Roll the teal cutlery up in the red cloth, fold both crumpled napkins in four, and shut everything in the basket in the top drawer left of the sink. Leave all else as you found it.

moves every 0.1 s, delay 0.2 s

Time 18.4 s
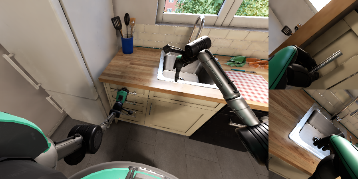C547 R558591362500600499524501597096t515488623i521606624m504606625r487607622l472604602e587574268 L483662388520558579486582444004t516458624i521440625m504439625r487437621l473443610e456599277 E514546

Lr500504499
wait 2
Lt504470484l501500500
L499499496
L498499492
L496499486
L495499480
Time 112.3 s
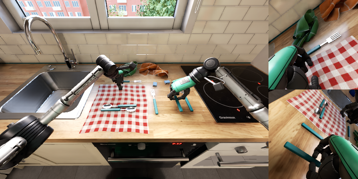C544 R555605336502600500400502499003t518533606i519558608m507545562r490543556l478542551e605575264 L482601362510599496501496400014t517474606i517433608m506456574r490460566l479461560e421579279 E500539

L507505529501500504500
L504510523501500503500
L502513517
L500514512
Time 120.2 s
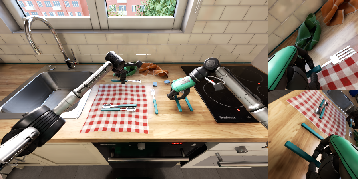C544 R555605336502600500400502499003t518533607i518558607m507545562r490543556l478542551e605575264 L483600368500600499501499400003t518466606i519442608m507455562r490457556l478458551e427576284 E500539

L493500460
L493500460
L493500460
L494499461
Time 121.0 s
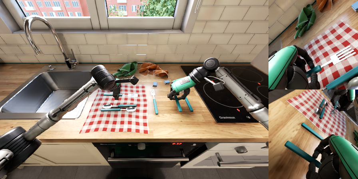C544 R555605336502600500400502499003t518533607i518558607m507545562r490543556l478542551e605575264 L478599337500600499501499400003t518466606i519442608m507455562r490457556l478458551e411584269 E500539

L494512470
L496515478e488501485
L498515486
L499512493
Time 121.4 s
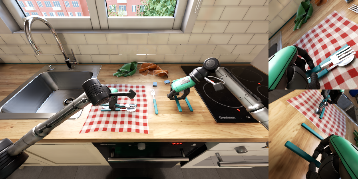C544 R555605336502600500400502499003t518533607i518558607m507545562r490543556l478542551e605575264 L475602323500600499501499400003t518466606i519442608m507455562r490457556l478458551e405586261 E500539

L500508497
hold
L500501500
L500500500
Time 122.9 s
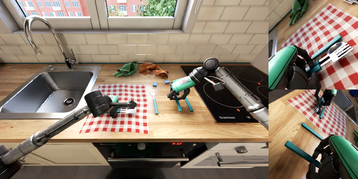C544 R555605336502600500400502499003t518533607i518558607m507545562r490543556l478542551e605575264 L476609319500600499501499400003t519467606i519442608m507455562r490457556l478458551e404587258 E500539

L500500499
hold
hold
L500500501
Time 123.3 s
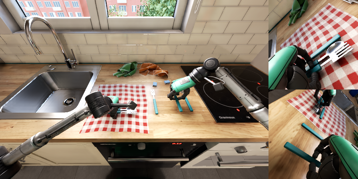C544 R555605336502600500400502499003t517533607i518558608m507545562r490543556l478542551e605575264 L477610319500600499501499400003t519467606i520442608m507455562r490457556l478458551e404588258 E500539

hold
hold
L499499500t500495498i501506497
Lt500498499i500503499
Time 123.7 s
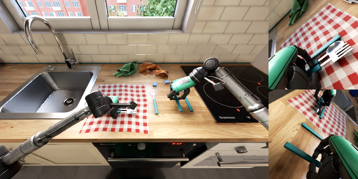C544 R555605336502600500400502499003t517533607i518558608m507545562r490543556l478542551e605575264 L477610319500600499501499400003t519467606i520442608m507455562r490457556l478458551e404588258 E500539

Lt500501500i500499500
L500499500
Lt500502500i500498500
Lt500503500i500498500
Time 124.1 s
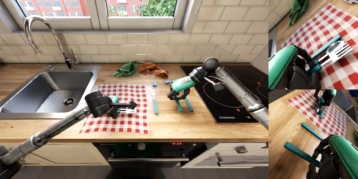C544 R555605336502600500400502499003t517533607i518558608m507545562r490543556l478542551e605575264 L476609319500600499501499400004t519467606i520441608m507455562r490457556l478458551e404587258 E500539

Lt500506500i500494500m500500501r500501501l500500501
Lt499505501i499493500m500501506r500502504l500501504
Lt498502500i498495500m500502507l500501503
Lm500501507r500501506l501502505
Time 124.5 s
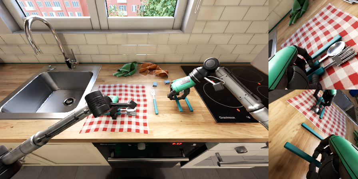C544 R555605336502600500400502499003t517533607i518558608m507545562r490543556l478542551e605575264 L476609319500600499501499400011t519472606i520437608m507455563r490457556l478458551e404587258 E500539

Lm500500506l500500503
Lr500500504l500500503
L500499500r500500502l500500502
R499498500 L500496500r500500502
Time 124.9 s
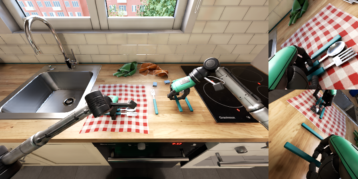C544 R555605336502600500400502499003t517533607i518558608m507545562r490543556l478542551e605575264 L476609319500600499501499400013t517473607i518433608m507457572r490459563l478460557e404587258 E500539

R499497500 L500492499m500500501
R498495500 L500487499r500500502l501500501
R496494499500501500500 L499483500r500501501
R492493499500504500500 L494482501500503500500
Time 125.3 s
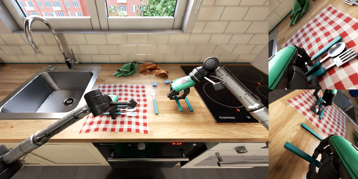C544 R555605336502600500400502499003t517533607i518558608m507545562r490543556l478542551e605574264 L476607319500600499501499400013t517473607i518433608m507457574r490459565l478460558e404587258 E500539

R488494498500507500500 L488484501501505500500l500501501
R482495498500511500500 L479488503501507500500
R479495497500514500500 L474492503502509500500
R477496497500516501500 L470494503502511499500
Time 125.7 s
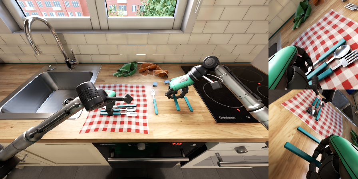C544 R551602336502600500400502506003t517533607i518558608m507545562r490543556l478542551e605574264 L473601320500600500496500400013t517473607i518433608m507457574r490460566l479461559e402585259 E500539

R476496496500517501500 L470494503502512499500
R476497496501517500500 L470494504502511499500
R476496497501517500500 L470494504502511499500
R477497497500517500500 L470494504502511499500
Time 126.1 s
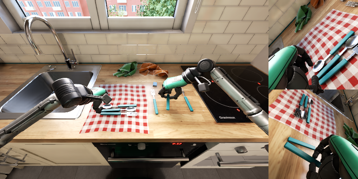C544 R542601334502600499404502529003t517533607i518558608m507545562r490543556l478542551e605576263 L461598321501600502481502402013t517473607i518433608m507457574r490460566l478461560e390578251 E500539

R477496497500517501500 L470494504502511500500
R477497497500517500500 L470495503502511500500
R476497497500517500500 L470495503502511499500
R476497497500516500500 L471495504502511499500
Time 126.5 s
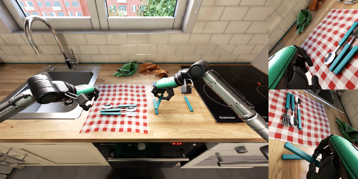C544 R532599333502600499414502551003t517533607i518558608m507545562r490543556l478542551e603578263 L449596323502600505466505406013t517473607i518433608m507457574r490460566l478461560e380566241 E500539

R476497496501516500500 L474495505502510499500
R474498496501517500500 L479496505501509499500
R473500496500517500500 L483497505500507499500
R471501497500517500500 L487499505500506500500
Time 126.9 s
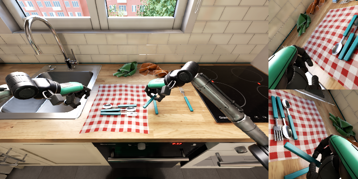C544 R522598332502600498428503569003t517533607i518558608m507545562r490543556l478542551e598581265 L438594324503600507452508412013t517473607i518433608m507457574r490460566l478461560e373548233 E500539

R470501497500517500500 L489499506501506500500
R470501496501517500500 L490500506500506500500
R471501496500516500500 L490500506500505500500
R471501496500516500500 L491500505500505500500
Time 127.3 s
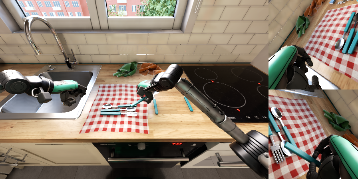C544 R510599330502600498447503585003t517533607i518558608m507545562r490543556l478542551e589585269 L433593327504600508444509417013t517473607i518433608m507457574r490460566l478461560e372542232 E500539

R470501496500517500500 L491499505500506500500
R470502496501517500500 L491500506500506500500
R470502496501517500500 L490500505500506500500
R470501496500516500500 L491500505500505500500
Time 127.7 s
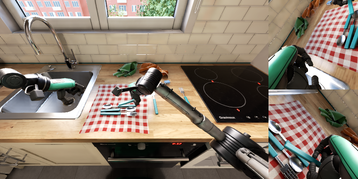C544 R498600329501600497468503595003t517533607i518558608m507545562r490543556l478542551e577588274 L429593329505600507438509422013t517473607i518433608m507457574r490460566l478461560e373545233 E500539

R471501496500516500500e469495512 L491499505500505500500
R473504497500514500500e477490513 L493500505500504500500
R477508498501511500500e480493509 L494500504500504500500
R481511499500506500500 L497500502
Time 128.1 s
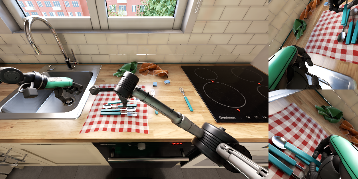C544 R486601327500600497491503600003t517533607i518558608m507545562r490543556l478542551e563588277 L425593331506600507432509427013t517473607i518433608m507457574r490460566l478461560e374549234 E500539

R485514499500503500500
R490511499
R494508499
R498504500
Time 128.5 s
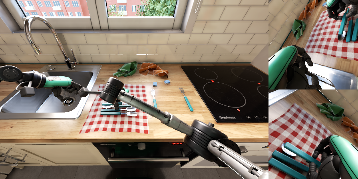C544 R479605327501600497499503600003t517533607i518558608m507545562r490543556l478542551e556586279 L424593332506600506430509429013t517473607i518433608m507457574r490460566l478461560e374552235 E500539

hold
R500500500
hold
hold
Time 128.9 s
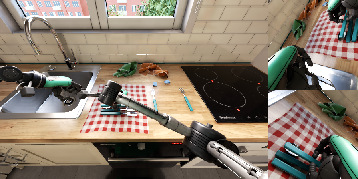C544 R478607327500600498499502600003t517533607i518558608m507545562r490543556l478542551e555587279 L424593332506600506430509429013t517473607i518433608m507457574r490460566l478461560e374552235 E500539

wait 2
R500501500
R500502500
R501504500
R501504500
R500505500i502492496
R500505500
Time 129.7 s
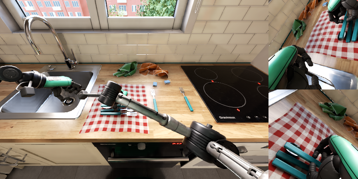C544 R478608327500600498499502600003t517533607i518558608m507545562r490543556l478542551e555587279 L424593332506600506430509429013t517473607i518433608m507457574r490460566l478461560e374552235 E500539

R500505499
R500504499
R500503500
hold
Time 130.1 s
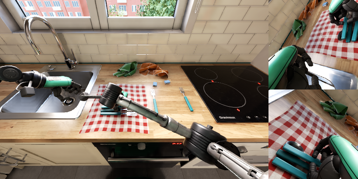C544 R478610327500600498499502600003t517533606i519558608m507545562r490543556l478542551e555588278 L424593332506600506430509429013t517473607i518433608m507457574r490460566l478461560e374552235 E500539

Rt501506497i501492495
hold
hold
Rt500503499i500496498
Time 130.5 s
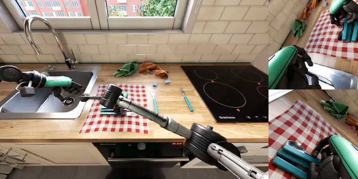C544 R478611327500600498499502600003t517533606i519558608m507545562r490543556l478542551e555588278 L424593332506600506430509429013t517473607i518433608m507457574r490460566l478461560e374552235 E500539

R500499499t499500500i500499500
Rt500499500i500501500
R500498500t500498500i500502500
Rt500497501i500502500
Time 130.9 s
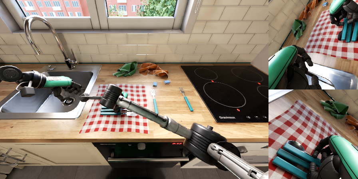C544 R478611327500600498499502600003t517533607i519558608m507545562r490543556l478542551e555588278 L424593332506600506430509429013t517473607i518433608m507457574r490460566l478461560e374552235 E500539

R500499500t500496501i500503499
Rt500494501i499507500m500499504r500498504l500499501
Rt501497499m500498507r500499503l501497503
Ri499504500m500499508r500498507l501498505
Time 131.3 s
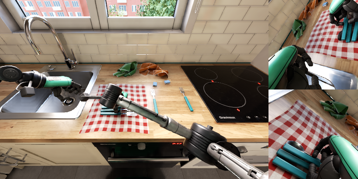C544 R478610327500600498499502600008t517530607i519561608m507545562r490543556l478542551e555588278 L424593332506600506430509429013t517473607i518433608m507457574r490460566l478461560e374552235 E500539

Rm500500506r500500504l500499503
Rm500500505r500500504l500500502
Ri499500500r500500502l500500502
R500499500r500500502 L500499500
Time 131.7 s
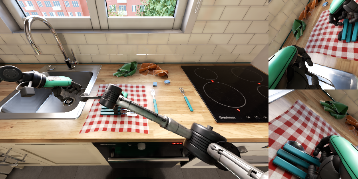C544 R478610327500600498499502600013t517527607i518567608m507544571r490541562l479539556e555588278 L424593332506600506430509429013t517473607i518433608m507457574r490460566l478461560e374552235 E500539

R500493500e495500493 L500493500e500496500
R500484500r500499501l500500502e489498484 L500485500e502493499
R500476500r500499501e486492479 L500476499e504491499
R500473499501500500500r500499501e485488479 L500473498e505491499
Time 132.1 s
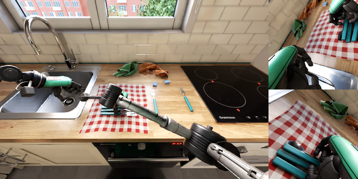C544 R478610327500600498499502600013t517527607i517567608m507543574r490541564l478539558e555589277 L424593332506600506430508429013t517473607i518433608m507457574r490460566l478461560e374552235 E500539

R500474499l501500501e485486480 L500473499e505490500
R500476500r500500501e486486481 L500476500e505489501
R500481501e486486481 L500482501e505490500
R500490500499500500500e488490480 L500490501e505494500
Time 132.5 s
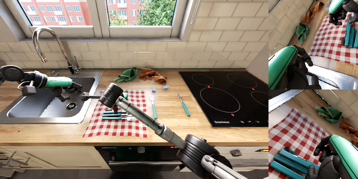C542 R478609330500600498499502600013t517527607i517567608m507543574r490540565l478539559e549594272 L424592335506600507430509429013t517473607i518433608m507457574r490460566l478461560e376557238 E500539

Re491497485 Le504499500
hold
hold
hold
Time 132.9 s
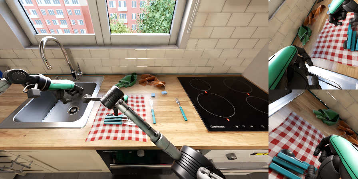C541 R477612332500600497499503600013t517527607i517567608m507543574r490540566l479539560e544598267 L424595337506600506430509429013t517473607i518433608m507457574r490460566l478461560e378563240 E500539

hold
R506499501501503500500 L504500500500501500500
R512500502501505500500e510499503 L509501500500503500500
R523501504501509500500e518499506 L517503501500505500500
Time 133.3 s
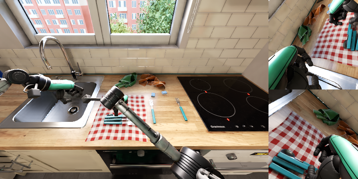C541 R478612332500600497499503600013t517527607i517567608m507543574r490540566l479539560e544598266 L424595337506600506430508429013t517473607i518433608m507457574r490460566l478461560e378563240 E500539

R531501506502513499500e519500503 L523504502500507501500
R538501508502516499500e517503498 L528506502499508501500
R540501508502517499500 L530505502499508500500
R542502508502517499500 L531506502500509500500
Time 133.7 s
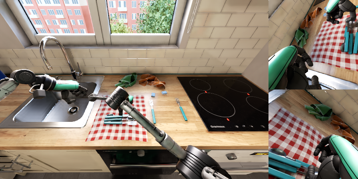C541 R486613333500600499511501599013t517527607i517567608m507543574r490540566l479539560e549599268 L430597337506600506426508433013t517473607i518433608m507457574r490460566l478461560e380566243 E500539

R541501507502517499500 L531506502500509500500
R541501508502517499500 L530506502500509501500
R541501508503517499500 L530506502500509501500
R541502508503517498500 L530505503500509500500
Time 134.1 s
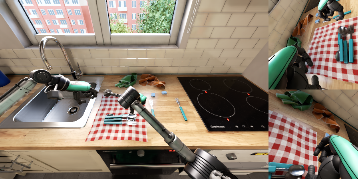C541 R502613337502600502534498594013t517527607i517567608m507543574r490540566l479539560e556600265 L442599338506600504418507443013t517473607i518433608m507457574r490460566l478461560e385572251 E500539

R541502508502517498500e514500499 L531505502499508500500
R540502508502517499500e513499500 L531506502500508500500
R539501508502517499500 L532507502500508501500
R537502506501517500500 L534507502500509501500
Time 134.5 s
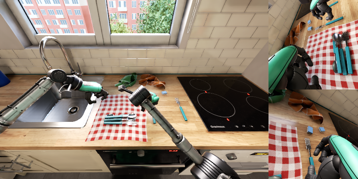C541 R519614340504600505556494583013t517527607i517567608m507543574r490540566l479539560e561601264 L455602339505600503412506453013t517473607i518433608m507457574r490460566l478461560e391576258 E500539

R534502504501517500500 L536507502500508501500
R531502503500516501500 L538508501500508500500
R528502503500515501500 L540508501500508501500
R527503502499515501500 L541508501500508501500
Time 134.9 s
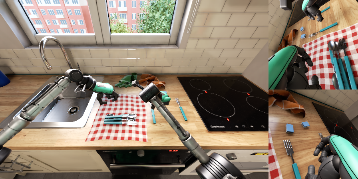C541 R534615343505600506574492567013t517527607i517567608m507543574r490540566l479539560e564601263 L468605340504600502407504464013t517473607i518433608m507457574r490460566l478461560e399580266 E500539

R527503502499515501500 L542509501500507501500
R527502502499516501500 L542509501500507500500
R527502502500515501500e495500501 L541508501500507500500
R527502502500515501500e489502499 L541508501500507501500
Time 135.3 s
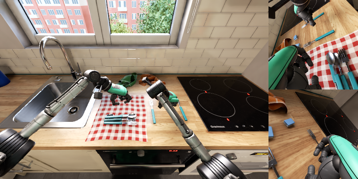C541 R546617344505600504587494550013t517527607i517567608m507543574r490540566l479539560e565601263 L485609341503600501403503475013t517473607i518433608m507457574r490460566l478461560e410582273 E500539

R527503502499515502500e486502499 L541509501501507501500
R527503502499516502500e486501502 L541509501501507501500
R528503502499515501500e488499503 L541509501500507501500
R527503502499515501500e491498505 L541509501500508500500
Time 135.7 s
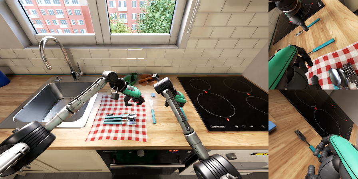C541 R557618345503600502595497530013t517527607i517567608m507543574r490540566l479539560e562601263 L502612342502600500401502485013t517473607i518433608m507457574r490460566l478461560e423583280 E500539

R526503502500514501500e493497506 L539509501500507500500
R522506501500512501500 L534512501500506500500
R517509501500509500500 L528513500501504501500
R511512500500505500500 L520516500501502500500
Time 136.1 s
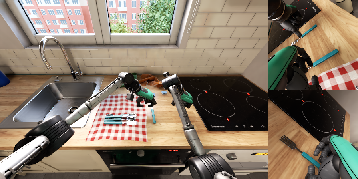C541 R567619346501600500599499512013t517527607i517567608m507543574r490540566l479539560e558601265 L516616342501600500400501494013t517473607i518433608m507457574r490460566l478461560e436581285 E500539

R506513500 L513516500
R503511500 L507513500
R501507500 L504508500
L502504499
